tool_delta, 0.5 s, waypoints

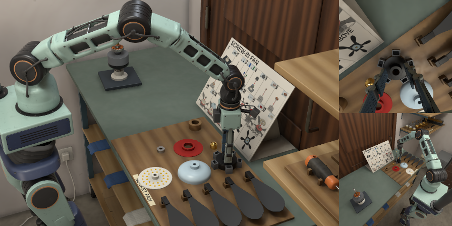R 184 1060 1392, 0 100 0, 6 0 -100, 48. Base. Camera 1122, 0 54 84, 100 1 0

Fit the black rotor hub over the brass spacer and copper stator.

R500500499500500500461 B500500500
